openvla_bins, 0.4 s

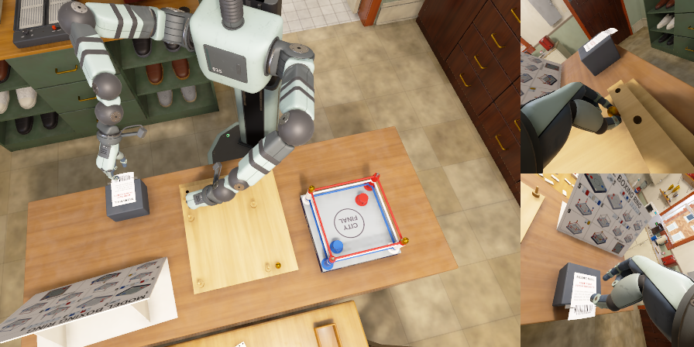R -428 -8 1041, 2 40 91, -38 85 -37, 19, tips 13 17 105, 13 61 105, 5 36 62, -8 34 55. L -214 84 1171, -7 13 99, 96 -26 10, 5, tips 13 -26 104, 14 -51 105, 5 -37 59, -9 -34 53. Base. Camera 1137, -1 -40 -92

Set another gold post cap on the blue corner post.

128 128 128 128 128 128 59 128 128 128 128 128 128 128 128 128 128 128 128 158 128 89 128 121 116 0 127 132 129 127 124 130 128 128 127 128 128 126 128 128 128
